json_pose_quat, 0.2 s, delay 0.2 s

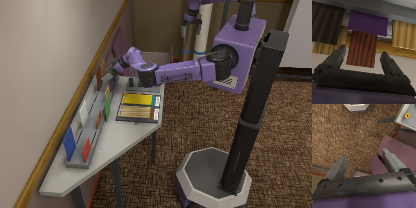R 383 -291 257, 0 0 -100, 62 79 0, 94. L 699 185 123, 71 30 -63, -39 92 0, 93. Base. Camera -114 1199 935, 34 -70 -63, -89 -45 2
{"right": {"position": [0.383, -0.291, 0.257], "rotation": [0.000, 0.326, 0.945, 0.002], "gripper": 0.094}, "left": {"position": [0.699, 0.185, 0.123], "rotation": [0.420, -0.179, 0.886, 0.086], "gripper": 0.093}, "base": [0.000, 0.000, 0.000]}

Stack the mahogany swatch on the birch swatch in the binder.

{"right": {"position": [0.383, -0.292, 0.257]}, "left": {"position": [0.720, 0.191, 0.105], "rotation": [0.419, -0.178, 0.886, 0.086]}}
